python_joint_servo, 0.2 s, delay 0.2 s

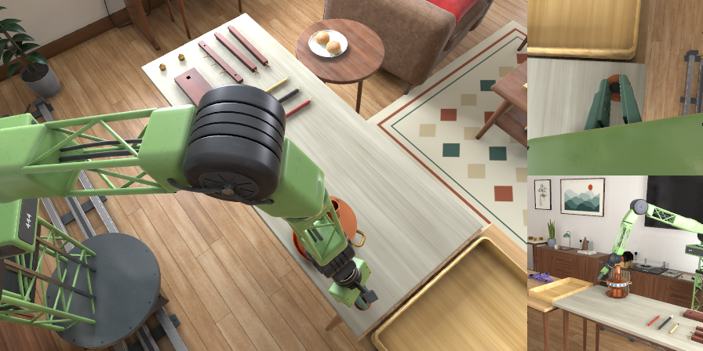R joints 19 68 95 -133 23 -20, 945 -373 79, 40 -43 -81, -74 -67 0, 16. Torso joints 866. Camera 676 -482 1109, 7 47 -88, 98 -21 -3
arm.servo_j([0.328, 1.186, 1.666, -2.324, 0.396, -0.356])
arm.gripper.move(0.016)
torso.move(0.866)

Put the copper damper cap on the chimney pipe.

arm.servo_j([0.293, 1.055, 1.759, -2.217, 0.378, -0.444])
arm.gripper.move(0.000)
